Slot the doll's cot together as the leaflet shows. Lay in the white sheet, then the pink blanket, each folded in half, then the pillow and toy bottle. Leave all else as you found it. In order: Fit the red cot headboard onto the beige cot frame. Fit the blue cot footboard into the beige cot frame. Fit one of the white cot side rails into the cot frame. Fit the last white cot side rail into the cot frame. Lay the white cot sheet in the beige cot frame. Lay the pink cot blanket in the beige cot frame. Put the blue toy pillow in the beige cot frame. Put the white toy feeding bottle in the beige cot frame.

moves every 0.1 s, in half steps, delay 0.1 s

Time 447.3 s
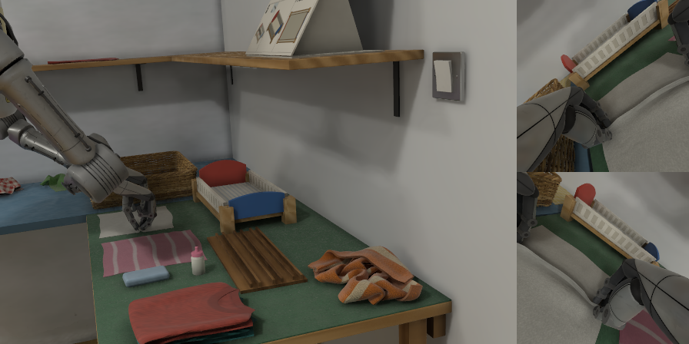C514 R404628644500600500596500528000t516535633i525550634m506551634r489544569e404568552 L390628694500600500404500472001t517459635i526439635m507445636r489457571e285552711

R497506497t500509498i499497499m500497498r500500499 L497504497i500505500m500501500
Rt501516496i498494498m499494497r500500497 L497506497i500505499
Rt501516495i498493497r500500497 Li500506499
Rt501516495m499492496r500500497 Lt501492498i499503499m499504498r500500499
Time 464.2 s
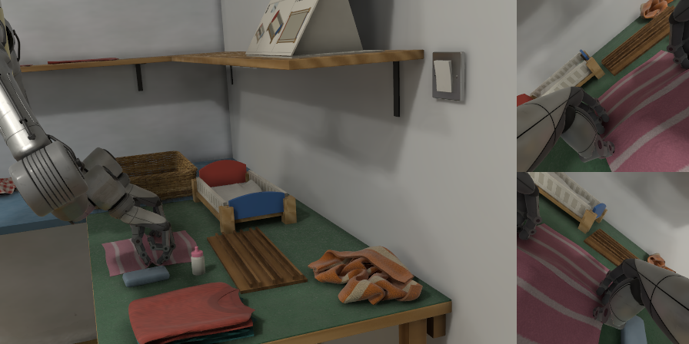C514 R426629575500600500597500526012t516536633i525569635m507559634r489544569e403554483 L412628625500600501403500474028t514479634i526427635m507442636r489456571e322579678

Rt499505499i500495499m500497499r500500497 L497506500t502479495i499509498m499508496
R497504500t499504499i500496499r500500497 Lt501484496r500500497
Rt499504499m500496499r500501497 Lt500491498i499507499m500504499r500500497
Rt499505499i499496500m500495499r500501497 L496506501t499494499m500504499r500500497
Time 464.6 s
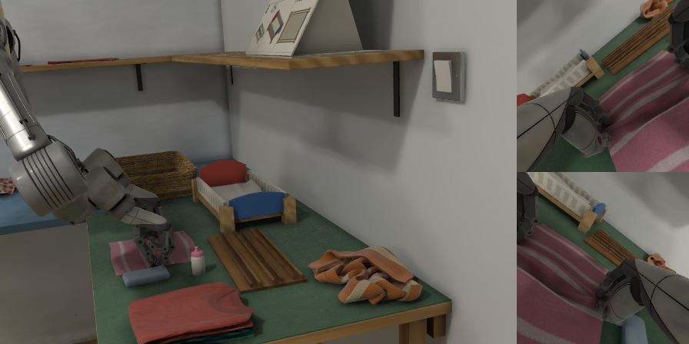C514 R426629575500600500597500526000t518545631i525565634m506556633r489544565e403554483 L413629625500600500403500474004t517461631i525433634m506448632r489456568e322579678

R496506498t499505498r500501497 Lt500493499i500505499m500505499r500499497
Rt500506498i499495499m500494498r500501497 Lt500492498i500506499m500506498r500499497
R496506498t500507498i500495499 Lt500491498m499507498r500499497
Rt500508498r500501499 Lt500491497i499506499m499508497r500499497
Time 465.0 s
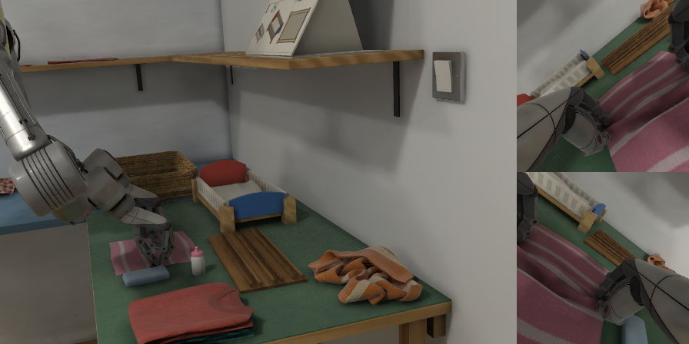C514 R426629575501600500597499526000t518545631i525563634m507555634r489545562e403554483 L413629625501600500403501474003t517461632i525436634m507448634r489455564e322579678

Rt500508498i500495499m499494498r500501499 Lt500490497i499506499m499508497
Rt500508497m499493497 Lt500489497i499504499m499509497r500499498
Rt500509497i499495498 Lt500489497r500499499
Rt500509497i499496499m500492497 Lt500489496i500502499
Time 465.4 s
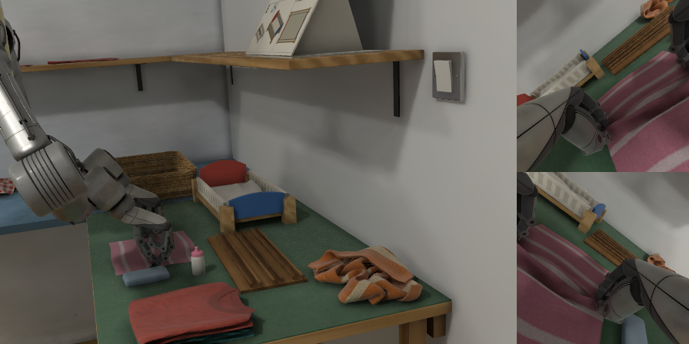C514 R426629575501600500597499526000t518545632i525561634m506555634r489546560e403555483 L413629625501600500403501474000t517461632i524442633m506449634r489454561e322579678

Rt500509497 L496508501t501488496i500502500m500508496
R496502498t500509497 L496506501t501488496
R497488500t500510497 L496490501t501489496
R500466503500500500500t500510497i500496499 L498468504t501488496i500502499
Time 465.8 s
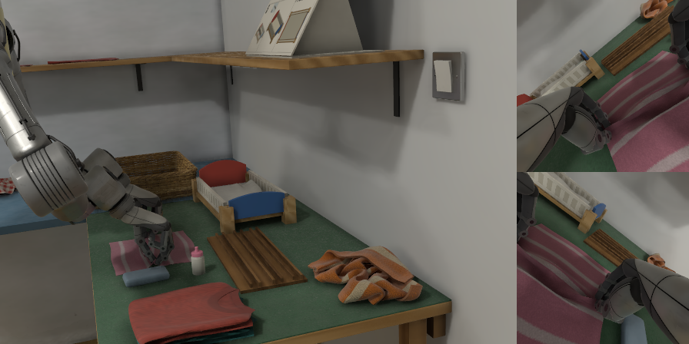C514 R426628575500600500597500526000t518545632i525560634m507555635r489546560e403554483 L413629625500600501403501474000t517460633i524443633m506449635r489454560e322579678

R512438514502500493500t500510496m499491496 L510440515500498494500t501488496
R522418523504500486500t500511496i500497499e526484509 L521420524502500487500t501488496e514488522
R532410531504500483500t500511496 L530410532504500483500t501488496e521484530
R533410535504500483500t501511496 L533410535506500482500t501488496e523484530
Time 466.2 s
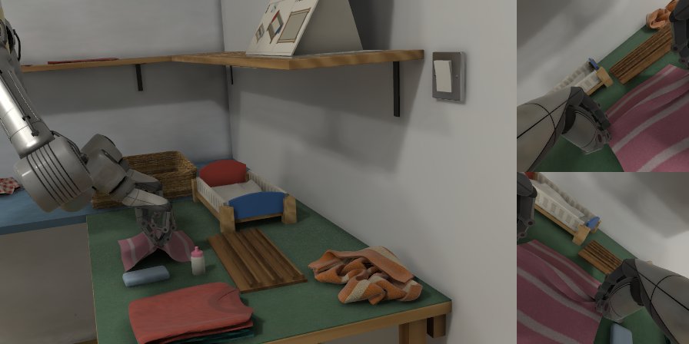C514 R429615578506600502596493526000t518545633i525557633m508555635r489546560e406553483 L416616629506600502404506474000t517460633i525444633m506449635r489454560e323578680

R533412538504500483500t501512496m498490496 L531414539504500483500t501488496e519486528
R530416543504500483500t501512496 L528416545504498483500t501488496e516484534
R527424561504498486500t501512495 L524424561504498486500t501488496e512476545
R523434581502498490500t501512495i499497499 L520434578502498490500t501488496e506470556
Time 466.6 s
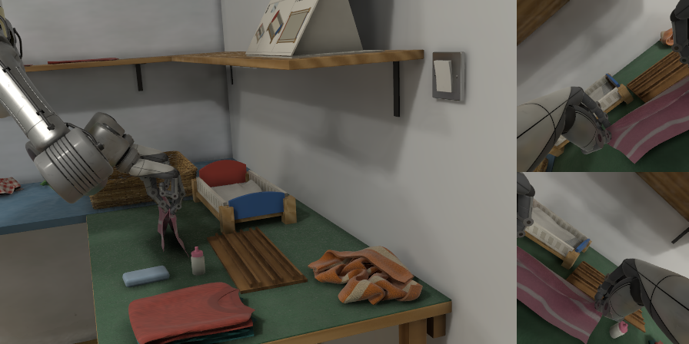C514 R437598586517598505595482525000t518545633i525557633m507554636r489546560e413550488 L423598637517598504405518474000t517460633i525444633m506449635r489454560e327575686

R519446595500498494500t501512495 L515446593502498496500t501488496e495464565
R517454602500498497500t501512495 L511454601500496497500t501488496e490460567
R515456603500496497500t501512495 L510458603t501488496e485454568
R513458603t501512495 L508458601502496499500t501488496e482452568
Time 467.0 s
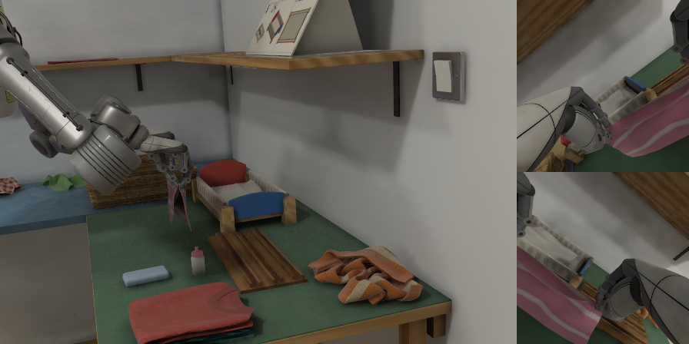C514 R441587605520598506594479527000t518545633i524557633m507554636r489546560e421552506 L426588656520598505406521472000t517460633i525443633m506449635r489454560e326568699

R513458600500498497500t501512495 L508456601503496497500t501488496e483448565
R514458602502498499500t501512495 L508458601t501488496
R516456600502496499500t501512495 L511458601500498497500t501488496
R520460599502496499500t501512495 L516460598500496497500t501488496
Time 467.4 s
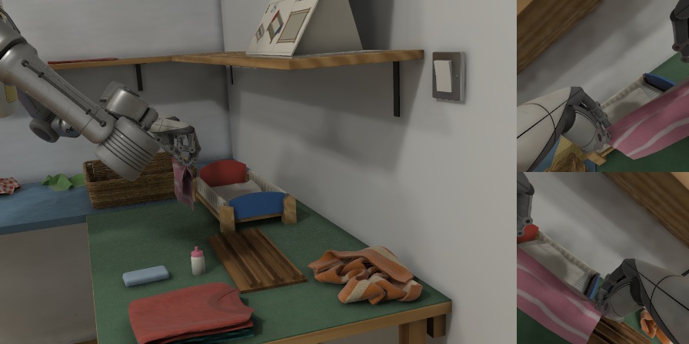C514 R445579627521598506593478529000t518545633i524556633m507554636r489546560e427551528 L428580677521598506407522471000t517460633i525443633m506449635r489454560e322557712

R537470582t501512496e521470577 L532470583500496500500t501488496
R555484566500498503500t501512496e523464554 L552482566501498504500t501488496
R572496543499498508500t501512495e522466534 L571496545499500508500t501488496
R580504528498500510500t501512495m499490495e518472521 L577504528498500510500t501488496
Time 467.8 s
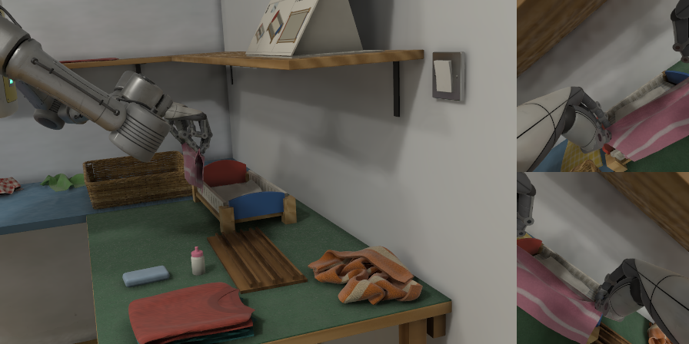C514 R453574644520598505593479530000t518545633i524556633m507554636r489546560e431546545 L436575694519598506407520469000t517460633i525443633m506449635r489454560e323548720

R582508521499500508500t501512495e517474517 L578508523497500508500t501488496
R575508520499500508500t501512495e516474518 L571506521498500507500t501488496
R548504509t501512495 L546502513498500504500t501488496
R518500500t501512495 Lt501488496
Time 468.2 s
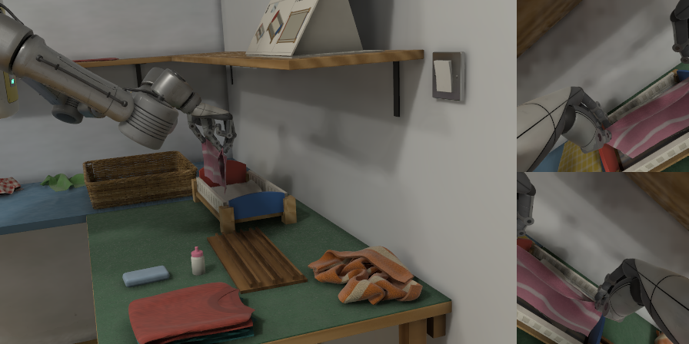C514 R468576649513599503594487531000t518545633i524556633m508554636r489546560e434540550 L452577700513599504406513469000t517460633i525443633m506449635r489454560e337545721

Rt501512495 Lt501488496i500502500
Rt501512495 Lt501488496
Rt501512495 Lt501488496
Rt501513495 Lt501487496i499503499
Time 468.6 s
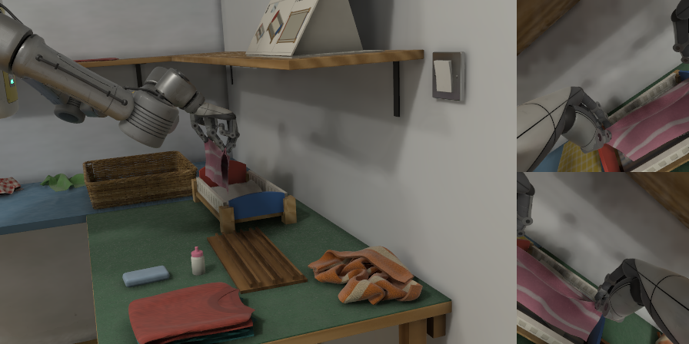C514 R469576649513599504594486531000t518545633i524556633m508554636r489546560e435540550 L452576700513599504406514469000t517460633i525444634m506449635r489454560e339544720

R502500496t501513495 L500502497t501487496
R500502494t501513495 L500502494t501487496
R500500494t501512496 Lt501487495
Rt501512496 Lt501487495
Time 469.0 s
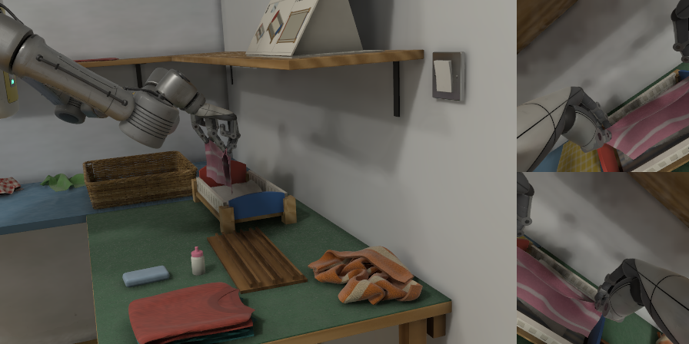C514 R470577649513599504594486531000t518545633i524556633m508554636r489546560e435540550 L453577699513599504406513469000t517459633i524444634m506449635r489454560e340545720

Rt501512496 Lt501487495
Rt501513495 Lt501487495
Rt501513495i500497499 Lt501487495
Rt501513495 Lt501487495
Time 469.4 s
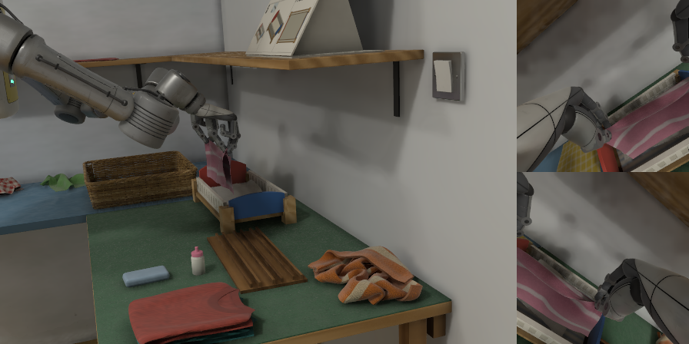C514 R470576649513599504594486531000t518545633i524556633m508554636r489546560e435540550 L453577699513599504406513469000t517459633i524444634m506449635r489454560e340545720

Rt501513495 Lt501487496
Rt501513495 Lt501487496
Rt501513495 Lt501487495
Rt501513495 Lt501487495
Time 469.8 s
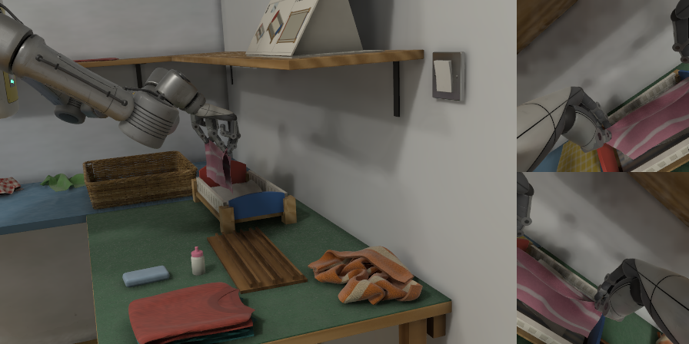C514 R470576649513599504594486531000t518545633i525556633m508554636r489546560e435540550 L453577699513599504406513469000t517459633i524444634m506449635r489454560e340545720

Rt501513495 Lt501487495
Rt501513495 Lt501487495
Rt501513495 Lt501487495
Rt501513495 Lt501487495
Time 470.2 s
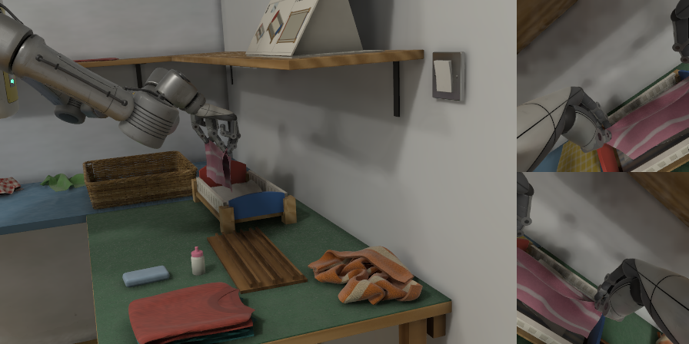C514 R470577649513599504594486531000t518545633i525556633m508554636r489546560e435540550 L453577699513599504406513469000t517459633i524444634m506449635r489454560e340545720

Rt501513495 Lt501487495
Rt501513495 Lt501487496
Rt501513495 Lt501487496
Rt501513495 Lt501487496
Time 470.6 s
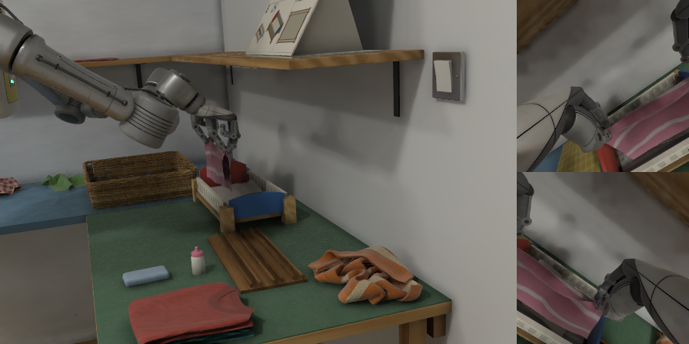C514 R470577649513599504594486531000t518545633i525556633m508554636r489546560e435540550 L453577699513599504406513469000t517459633i524444634m506449635r489454560e340545720

Rt501513495 Lt501487495
Rt501513495 Lt501487495
Rt501513495 Lt501487495
Rt501513495 Lt501487495
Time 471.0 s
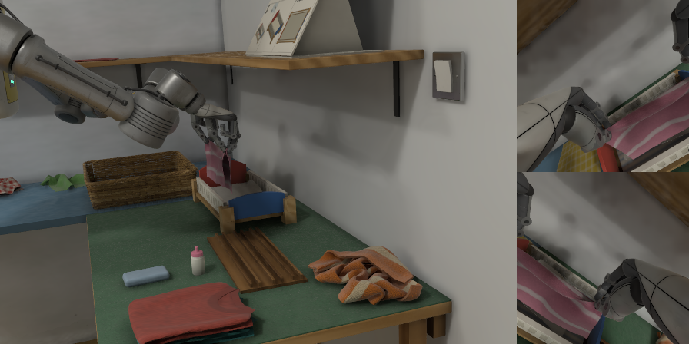C514 R470577649513599504594486531000t518545633i525556633m508554636r489546560e435540550 L453577699513599504406513469000t517459633i524444634m506449635r489454560e340545720

Rt501513495 Lt501487495
Rt501513495 Lt501487495
Rt501513495 Lt501487495
R497504497t501513495 L499502498t501487495
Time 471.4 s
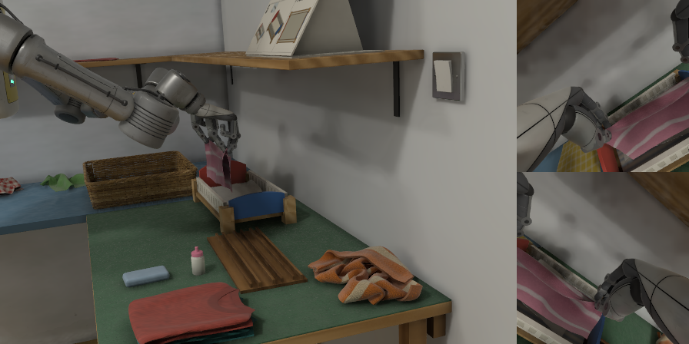C514 R470577649513599504594486531000t518545633i525556633m508554636r489546560e435540550 L453577699513599504406513469000t517459633i524444634m506449635r489454560e340545720

R497526497t501513495 L500524497t501487495
R500550497t501513495 L503548497503502500500t501487495
R513560499502500499500t501513495 L514560501502502499500t501487496e506520482
R525558505502500496500t501513495 L527556506502500496500t501487496e514518480
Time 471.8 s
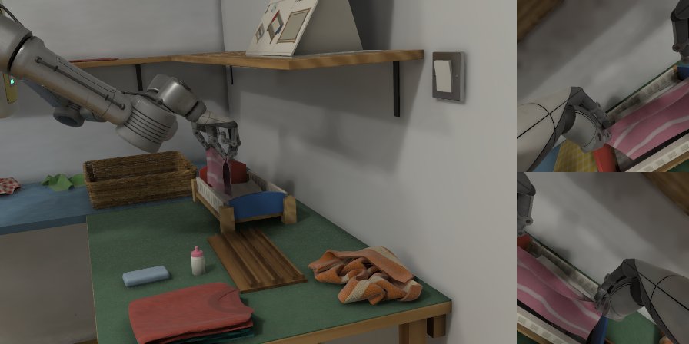C514 R470583649513599504594486531000t518545633i525556633m508554636r489546560e433542550 L453584699513599504406513469000t517459633i524444634m506449635r489454560e339547718

R533554508502500496500t501513495 L538550510502500496500t501487495
R540550510502500496500t501513495 L542548511503500495500t501487495
R545548512503500495500t501513495e493500522 L542546511502500493500t501487495
R545548512503500495500t501513495 L540548510502500493500t501487495
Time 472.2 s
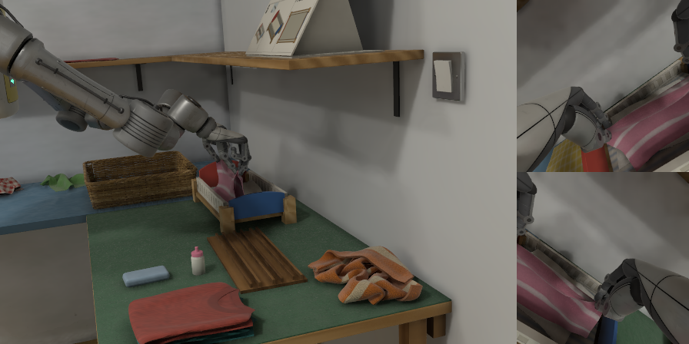C514 R478595651515599504594484531000t518545633i525555633m508554636r489546560e431545552 L461595702515599505406516470000t517459633i524444634m506449635r489454560e343550714

R543546513503498495500t501513495 L542548511502500493500t501487495
R542548511503500495500t501513495 L543548513t501487495
R542548511502500493500t501513495 L543546513503500495500t501487495
R542544511502500493500t501513495 L542542511502500493500t501487496
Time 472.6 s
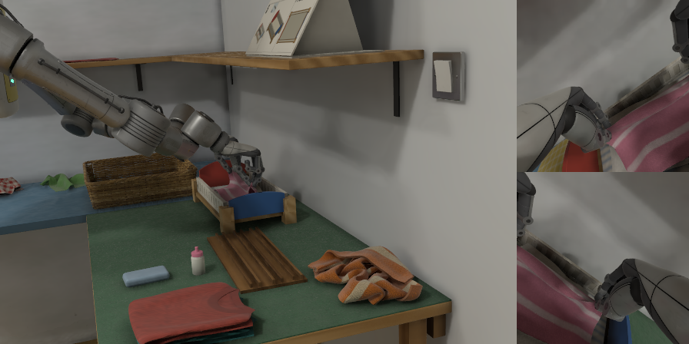C514 R487605654519598506593481530000t518545633i525555633m508554636r489546560e428545558 L470605705518598506407519470000t517459633i524444634m506449635r489454560e349554708

R538532510505500493500t501513495 L536532508502500493500t501487496
R528520508503500495500t501513495 L528518508502500493500t501487496
R515508503t501513495 L514506504t501487495
Rt501513495 L504500499t501487495
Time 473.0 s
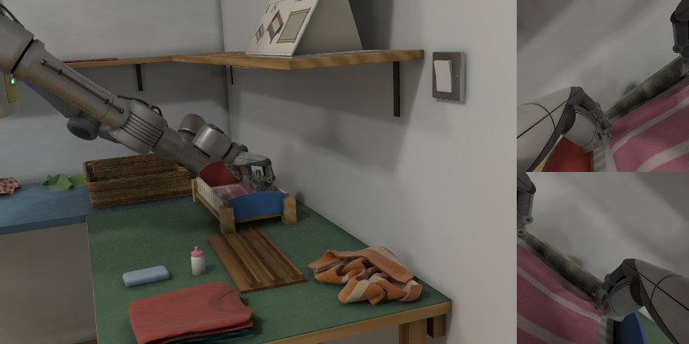C514 R494612656522597507592477530000t518545633i525555633m508554636r489546560e425546565 L478612707522597507407523470000t517459633i524444634m506449636r489454560e355556702

R500496497502500499500t501513495 Lt501487495
Rt501513495 Lt501487495
Rt501513495 Lt501487495
Rt501513495 Lt501487495
R496496498t501513495 L497496500t501487495
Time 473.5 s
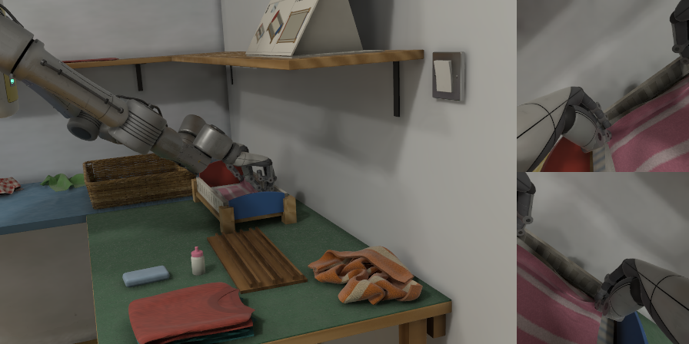C514 R495612656523597507592476530000t518545633i525555633m508554636r489546560e425546566 L478612707523597507408524470000t517459633i524444634m506449635r489454560e355556701

R496494498t501513495 L497494500t501487495
Rt501513495 Lt501487495
Rt501513495 Lt501487495
Rt501513495 Lt501487496
Rt501513495 Lt501487496
Rt500510496i499500500m498493496r500500501 Lt501489496i500501499m500505496r500500501
R497496497t499499499i500507501m499503498r500498505 L497496497t499498499i501495501m501495499r500502505
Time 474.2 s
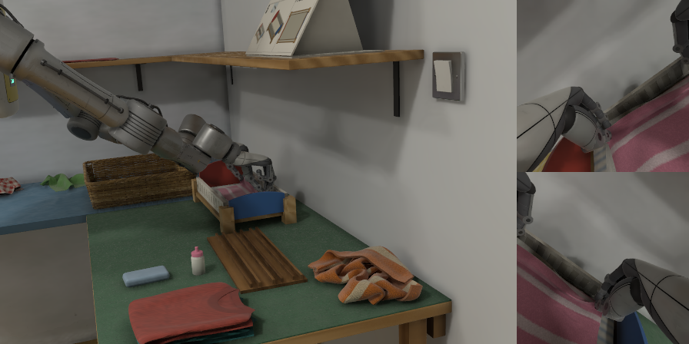C514 R495612657523597507592476530000t518545633i525555633m508554636r489546560e425546566 L478611708523597507408524470000t517459633i524444634m506449635r489454560e355556702

R497494497t498489501i501513502m499513499r500499506 L497494497t498508501i501488502m501484500r500501506
R497492497t497485502i501513502m500516500r500497508 L499492498t498511501i501488501m501483500r500503508
R497492497t497486502m500514500r500499507 L499492498t498511502i500491501m500486501r500501507
R499490498t499493500m500506500r500499505 L499490498m500494500
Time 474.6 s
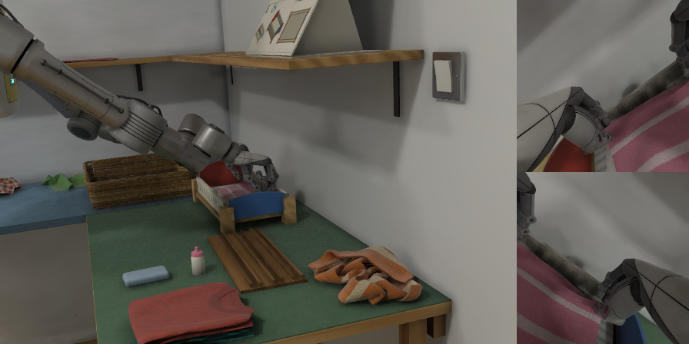C514 R494611657523597507592476530013t516537634i525567635m507565635r489544566e425545566 L478611708523597507408524470015t516465634i526433635m507435635r489456567e355556702

R497474497t500498500m500501500e513486497 L496474495t500502500m500499500r500500502
R495452497500500503500t500501500 L493450495498498504500t500498500i500501500m500502500
R486440483497496508500t500500501i500501500 L486438481496502511500t500501500i500499500m500499500
R474442464491492514500 L473442460494510518500t500499500i501500500m499500500e507456542
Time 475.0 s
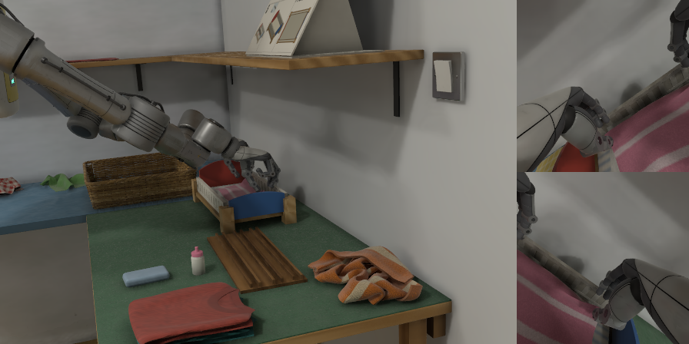C514 R494608657523597507592476530025t515530634i525570635m507571635r489543571e428543564 L478608707522597507408524470024t515470634i525429636m507429635r489456571e355554704

R470458438487484509500t500497500i500502500m500502500 L464460431493520519500t499503500i500497500m500496500
R472480413484476500500t500501499i500499500m500499500 L461480409492528515500t500501500i500499500m500499500
R473498396483470493500t500498499i500502500m500503500e527490384 L464494394492534509500t500503500i500497500m500497500
R475502389482466492500t500500499i500501500m500501500 L465498390494536508500
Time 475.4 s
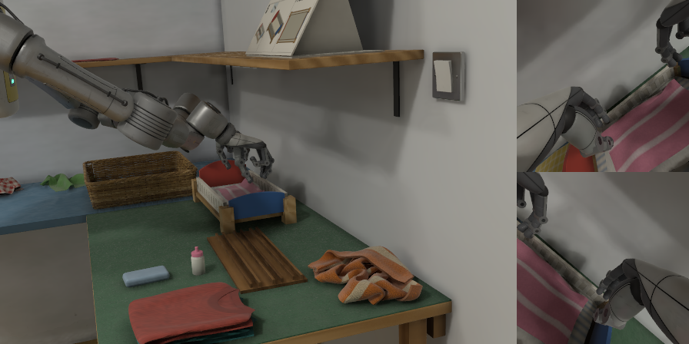C514 R489598646518598501590483541026t515529634i525572635m507572635r489543571e434541548 L471598695512599501403512480027t515471635i526428636m507427635r489457571e354548711

R475502389482466492500t499496500i500504500m500504500 L465498387494538508500t500503500i500497500m500498500
R474502390482466492500t500499500i500501500m500501500 L465498387491538508500t500501500
R472502392484468490500t499496500i500504500m500504500e504470388 L465500390491536508500t500502500i500498500m500498500
R474500390485468492500t500499500i500501500m500501500 L465500390492536507500
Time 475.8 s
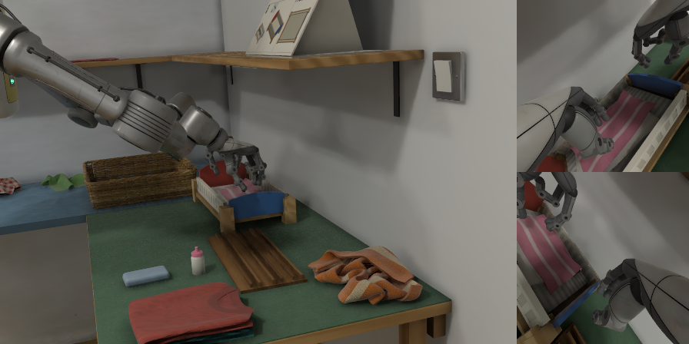C514 R484598624525597495576484563031t515527634i525574635m507574635r489543571e437538524 L464598673506600495400506505032t515473634i526425636m507425635r489457571e354548712

R475502392485466492500t499496500i500503500m500504500 L464500388492536507500t500503500i500498500m500497500e526490493
R475502392482466492500t500498500m500502500 L464498388491538508500t500501500m500498500
R474502390482468492500t499496500i500504500m500504500 L467498391491536508500t500503500i500498500m500498500
R474502390484468490500t500499500i500502500m500502500 L467500391492536507500t500501500
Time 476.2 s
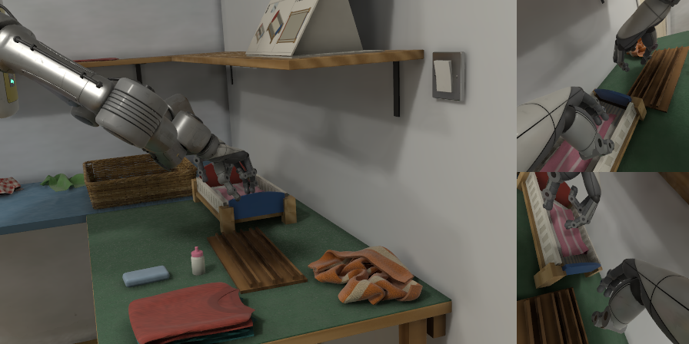C514 R480598602534594491559487580037t514524634i525577636m507578635r489543571e436530502 L457598651499599489404502530037t514475634i526423636m507422635r489457571e358546711

R475502392484468490500t499497500i500503500m500503500e477446409 L465498390492536507500t500503500i500498500m500498500
R474504390484466490500t500499500i500501500m500501500e473442414 L464498391492536507500t500501500
R475502392484466490500t499496500i500503500m500503500 L465498393491536508500t500503500i500498500m500498500
R475502392482468492500t499494500i500506500m500506500 L465498393492536507500t500501500
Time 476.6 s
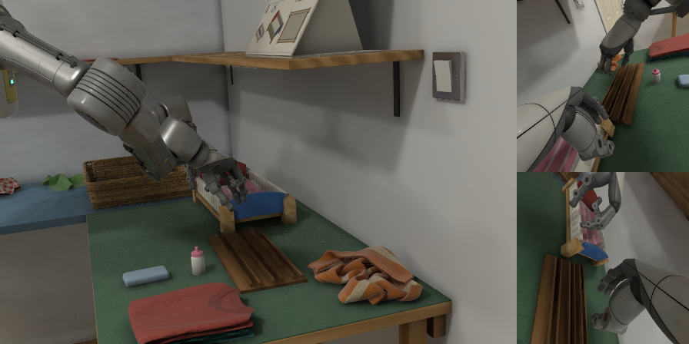C514 R476598583542590489541492591042t514522634i525580636m507581635r489543571e431520483 L451598631492599486413500550040t514477634i526421636m507421635r489457571e365546706

R479502418486476493500t499494500 L467498391492536507500t500503500i500498500m500498500
R489500459 L467498391492536507500t500501500i500499500
L465502393494534508500t500503500i500498500m500498500
R498500501 L465504395494530508500t499505500i500495500m500495500
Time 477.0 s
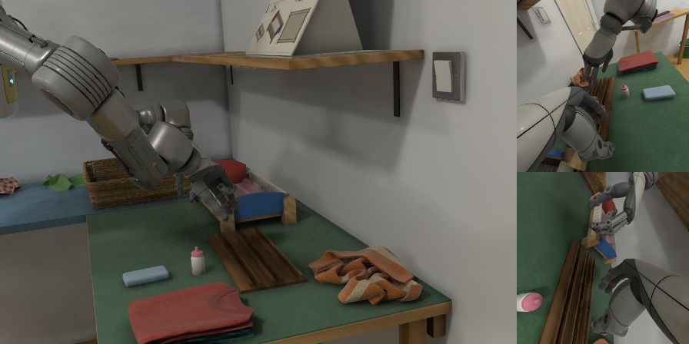C514 R472598564549586490522499598055t513516634i526586636m507587635r489543571e424512470 L443598606483597484431499572045t514480634i526419636m507418635r489457571e375545697

L465508395492526507500t499509500i500491500m500492500
L464510394494524505500t498510500i500490500m500490500
L465510393495520504500t498511500i500489500m500489500
L465514393497518505500t498510500i500490500m500490500
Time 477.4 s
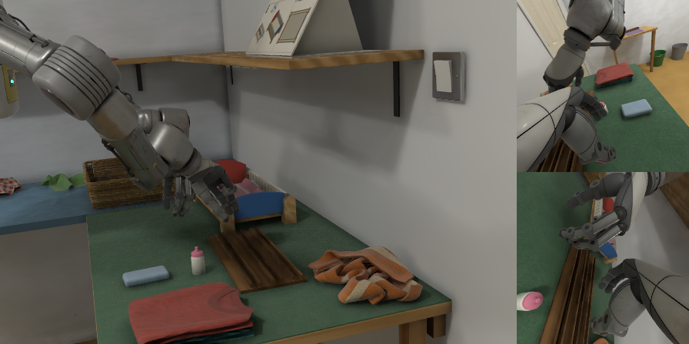C514 R472599564549586489522500598055t513515634i526586636m507587635r489543571e424512471 L436600584475596485447499585062t512488634i526410636m507410635r489457571e384547684

L465516395497518505500
R498498501500498500500 L465518398495520504500
L474522424497514503500
L484528461
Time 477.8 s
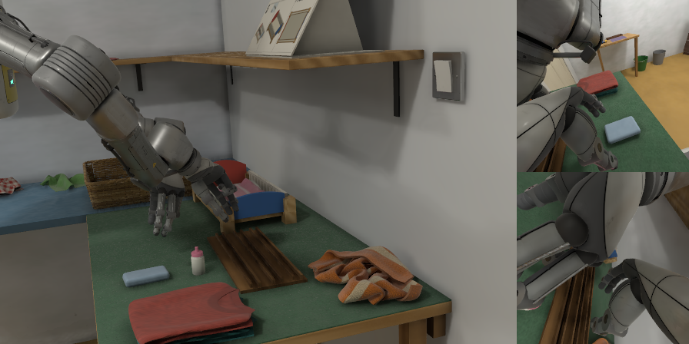C514 R472599564549586489522500598055t513515634i526586636m507587635r489543571e424512471 L429604562469594487459499591081t511498634i526400636m507401635r489457571e389549667

L495522491
L497510503499500498500
hold
hold
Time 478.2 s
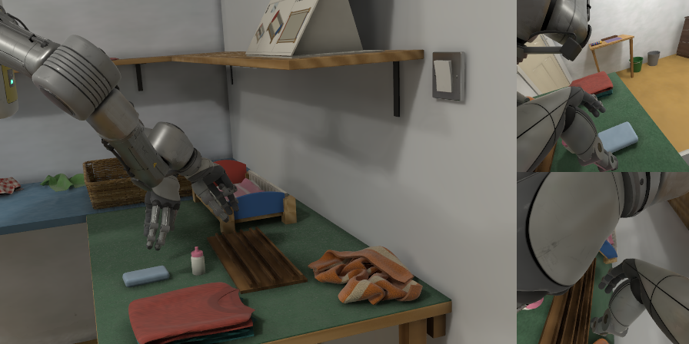C514 R472599564549586490521500598055t513515634i526586636m507587635r489543571e424512471 L427608557468594487462500592082t511498634i526400636m507400635r489457571e389550661

hold
hold
R497498503
R497498505 L497498505
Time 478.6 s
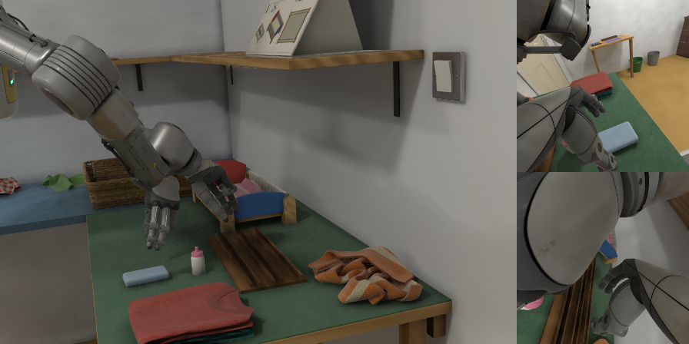C514 R472599564549587490521500598055t513515634i526586636m507587635r489543571e424512470 L427608557468594487462500592082t511498634i526400636m507400635r489457571e389550661

hold
hold
hold
L498520486500498500500
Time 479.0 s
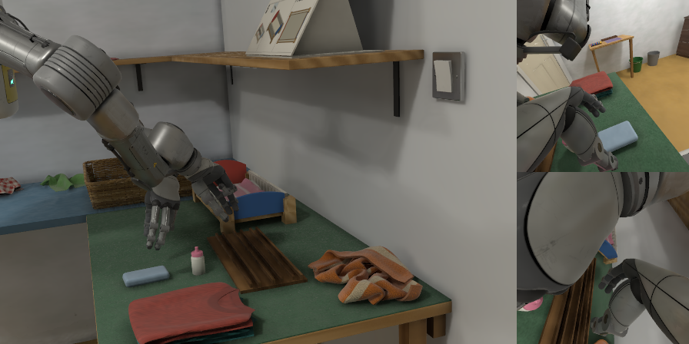C514 R472599564549587490521500598055t513515634i526586636m507587635r489543571e424512471 L427608557468594487462500592082t511498634i526400636m507400635r489457571e389550662

L499542474500496500500
L493554477
L487554488
L483554493
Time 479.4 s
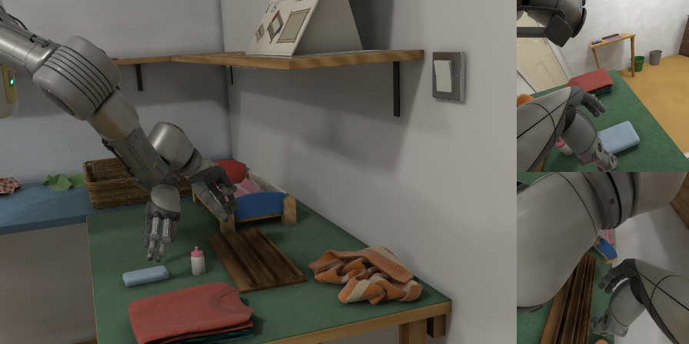C514 R472599564549587490521500598055t513515634i526586636m507587635r489543571e424512471 L427615554468594487460499592082t511498634i526400636m507400635r489457571e387553657

L483552496t500501500m500502500
L487540498t500498500i500503500m500505500
L490526498
Li500503500m500505500
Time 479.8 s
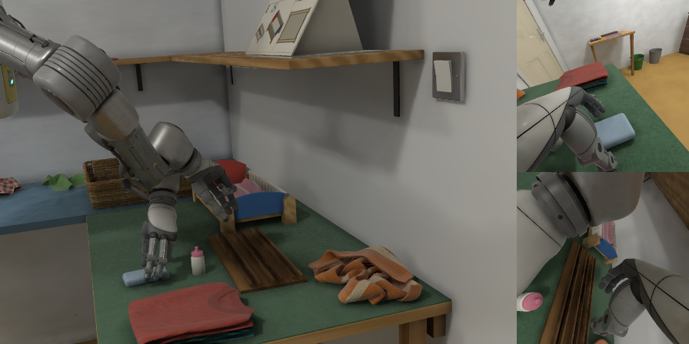C514 R472599564549587490521500598055t513515634i526586636m507587635r489543571e424512471 L425626552468594486460500592080t511498634i526401636m507403635r489457571e384557653

Lt500498500i500503500m500505500
Li500504500m500505500
Lm500505500
Lt500498500i500504500m500505500
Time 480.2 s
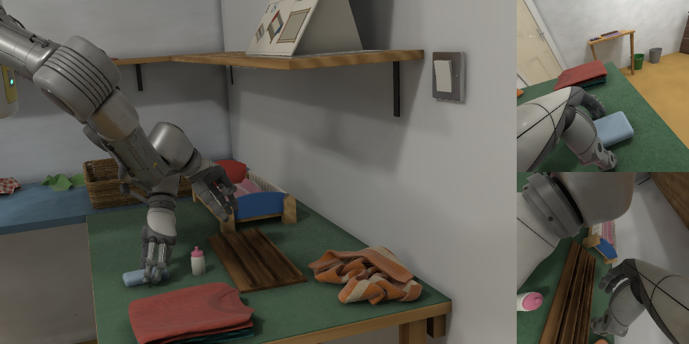C514 R472599564549587490521500598055t513515634i526586636m507587635r489543571e424512471 L424627552468594486460500592072t511495634i526405636m507409635r489457571e383558652

Li500504500m500505500
Li500504500m500505500
Lt500498500i500504500m500505500
Li500505500m500505500
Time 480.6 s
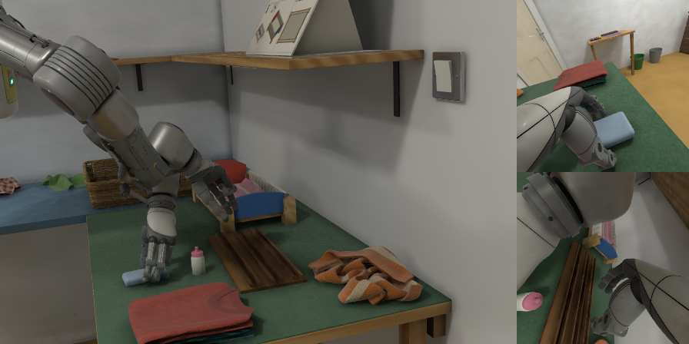C514 R472599564549587490521500598055t513515634i526586636m507587635r489543571e424512471 L424627552468594486460500592065t511494634i526410636m507415635r489457571e383558652

Lt500498500i500505500m500505500
Lt500498500i500505500m500505500
Lt501497500i500505500m500505500
Li500506500m500505500
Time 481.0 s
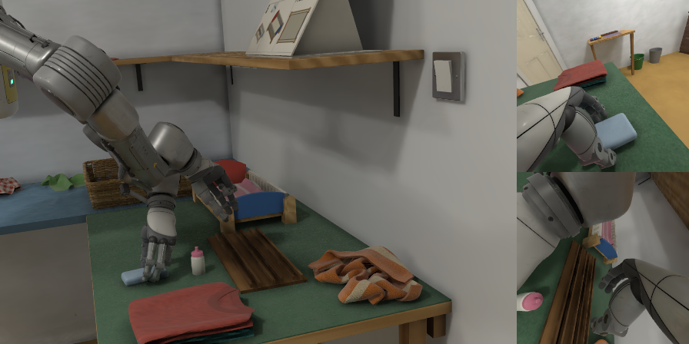C514 R472599564549587490521500598055t513515634i526586636m507587635r489543571e424512471 L424627552468594487460500592057t512492634i526416636m507421635r489457571e383558652

Lt500502500i500506500m500501500
Li500506500
Li500506500
Li500502500m500501500
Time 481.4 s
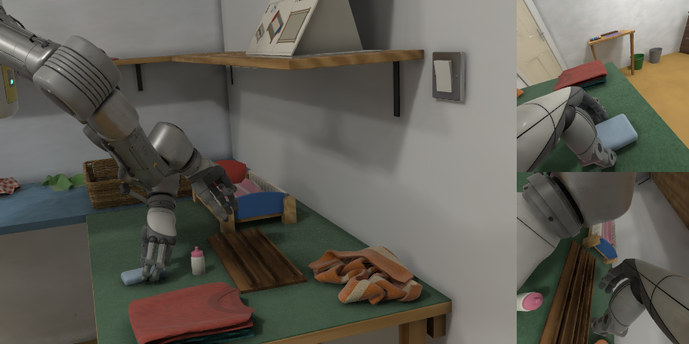C514 R472599564549587490521500598055t513515634i526586636m507587635r489543571e424512471 L424627552468594486460500592054t511493634i526423636m507423636r489457571e383558652

Lt500494500i499502499m500503499r500500499
Lt501489499i499504498m500505498r500500497
L498478501t501487499i499505498m500506498
L497454503t500488500m500505499r500500497
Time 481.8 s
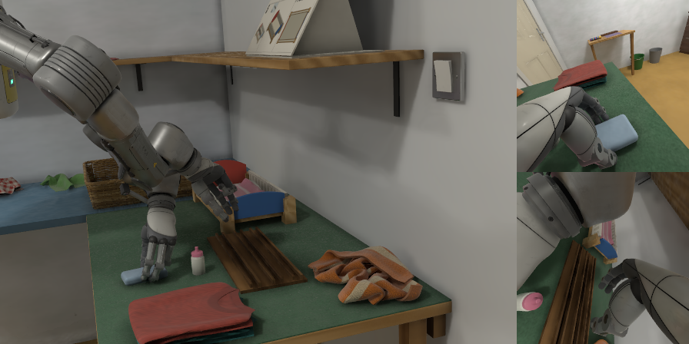C514 R472599564549587490521500598055t513515634i526586636m507587635r489543571e424512471 L424627552468594487460500592052t512492634i526424635m507424635r489457570e383558652

L501432513499494498500t501487500i499507499m500507499r500500497
L504424523500488500500t500487499r500500497e507484544
L508428543500478500500t500487499r500500497
R493498501 L511438559500468500500t500487499r500499497
